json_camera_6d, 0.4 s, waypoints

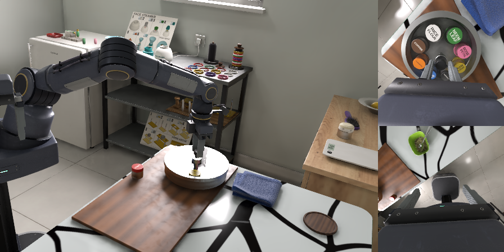R -396 24 652, -9 91 42, -84 16 -52, 110. L 30 87 1156, -9 90 42, 32 42 -85, 36. Base. Camera 655, 9 -91 -42
{"right": {"position": [-0.396, 0.024, 0.652], "rotation": [0.532, 0.396, -0.748, -0.842, 0.156, -0.516], "gripper": 0.110}, "left": {"position": [0.030, 0.087, 1.156], "rotation": [0.942, -0.062, 0.330, 0.324, 0.422, -0.847], "gripper": 0.036}, "base": [0.000, 0.000, 0.000]}

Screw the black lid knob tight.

{"right": {"position": [-0.396, 0.023, 0.652], "rotation": [0.532, 0.395, -0.749, -0.842, 0.156, -0.516], "gripper": 0.110}, "left": {"position": [0.030, 0.086, 1.157], "rotation": [0.928, -0.076, 0.365, 0.362, 0.420, -0.832], "gripper": 0.036}, "base": [0.000, 0.000, -0.001]}
